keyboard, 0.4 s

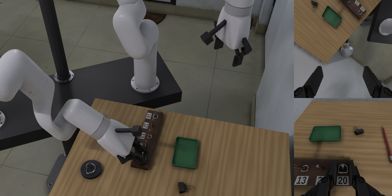R -24 963 653, 76 63 -18, -23 0 -97, 31. L 254 687 839, -2 100 -5, -45 4 89, 89. Camera 1009, 0 73 69, 100 0 0

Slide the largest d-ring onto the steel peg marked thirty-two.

R> r39
